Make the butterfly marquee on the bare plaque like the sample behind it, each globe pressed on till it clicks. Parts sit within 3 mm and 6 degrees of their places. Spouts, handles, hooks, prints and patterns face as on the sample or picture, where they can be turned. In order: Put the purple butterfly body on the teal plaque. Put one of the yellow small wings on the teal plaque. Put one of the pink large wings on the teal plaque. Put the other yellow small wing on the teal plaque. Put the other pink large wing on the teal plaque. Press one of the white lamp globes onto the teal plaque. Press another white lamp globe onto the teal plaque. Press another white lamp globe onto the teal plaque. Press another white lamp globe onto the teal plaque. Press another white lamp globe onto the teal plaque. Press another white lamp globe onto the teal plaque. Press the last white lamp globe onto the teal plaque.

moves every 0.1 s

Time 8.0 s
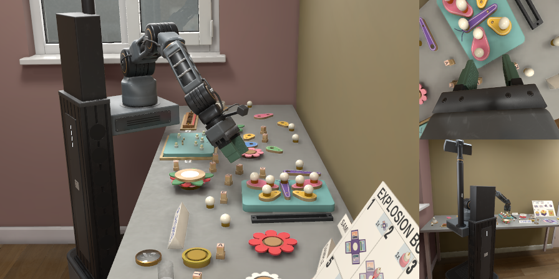C517 R527620600556580477462500407049e464543680

B548503552
B540502544
B532502535
R498500499 B523501524
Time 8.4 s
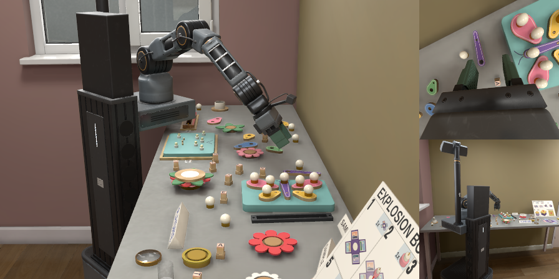C517 R558620626558580485475500403049e486543699

B513501513
R498500497
hold
R499500500
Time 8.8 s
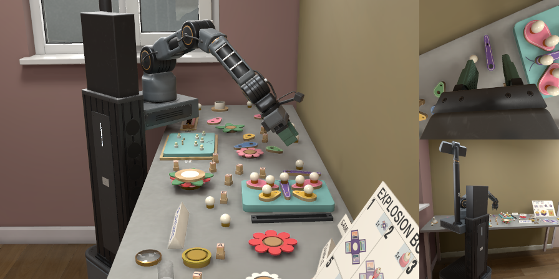C517 R565620633559580487478500402049e490543701

hold
hold
hold
hold
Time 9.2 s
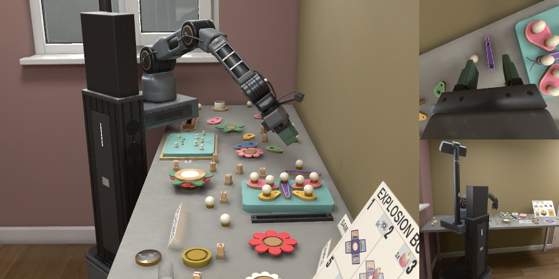C517 R565620633559580487478500402049e490543702

hold
hold
R500511501
R500523502
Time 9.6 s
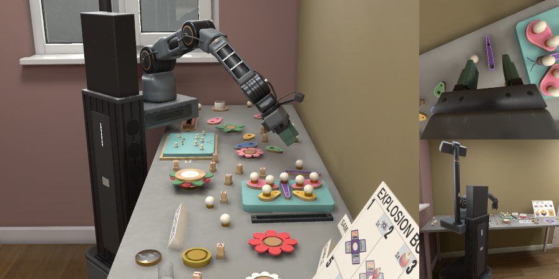C517 R565622634559580487479500402049e490544701

R500534502
R499540502
R499540502
R500535501
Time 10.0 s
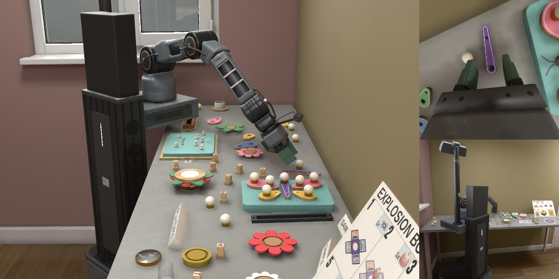C517 R565638635559580487479500402049e492553699

R500526500
R500517500
R500508500
hold
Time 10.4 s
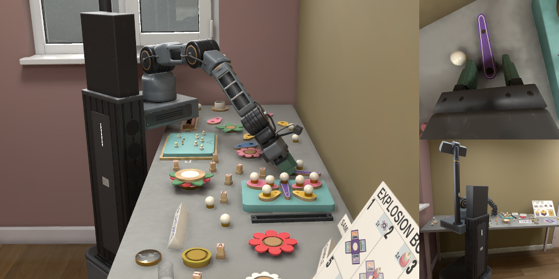C517 R565647635559580487479500402049e493559698

hold
R500500500500500500474
hold
hold
hold
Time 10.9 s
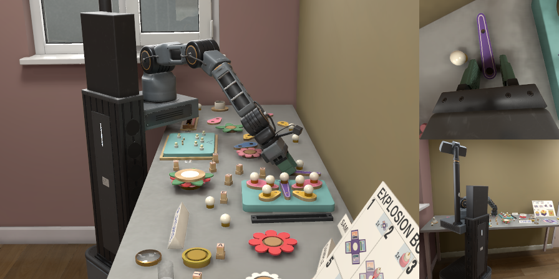C517 R565647635559580487479500402036e493559698

hold
hold
hold
hold
R500487500
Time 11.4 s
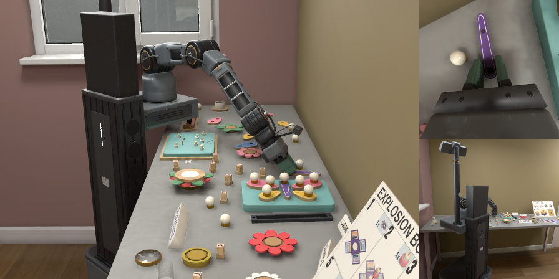C517 R565647635559580487479500402026e493559698

R499473501499501499500
R496465504500504498500
R493465508503507498500
R491472509505512497500
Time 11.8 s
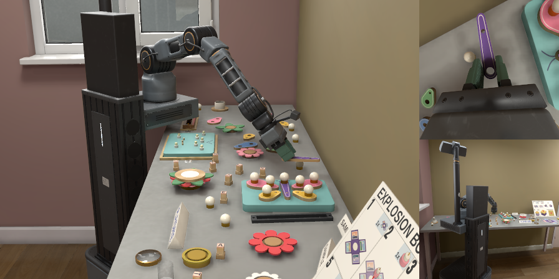C517 R563633636560578484473502404026e491546701

R489482510506516497500
R489488511507517497500
R488491512507517498500
R487494513506517498500
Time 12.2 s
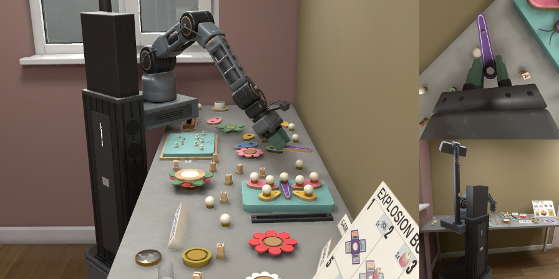C517 R559627640559577478452511413026e488534706

R486496513506517498500
R486498512507517499500
R487500512506517499500
R487501513506518499500
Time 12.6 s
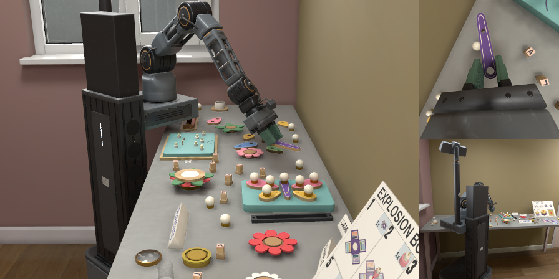C517 R552626647553579469429521433026e487527710

R486501513506518499500
R486501512505518500500
R486501512505518500500
R486501512505518500500
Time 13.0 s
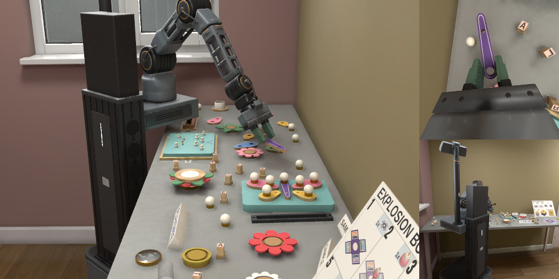C517 R546626652544581462414527457026e486522715

R486501512504518500500
R486502513504518500500
R486502513504518500500
R486502512503518500500
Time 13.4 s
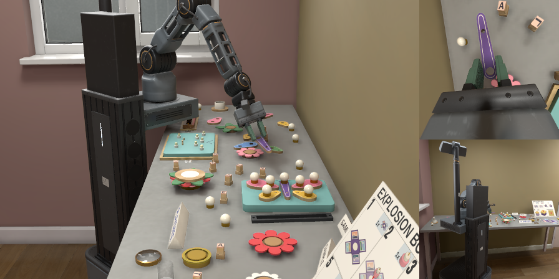C517 R540626657533583456406529485026e486518719

R486501513503518500500
R485501513503518501500
R485501512503518501500
R486501513503519501500
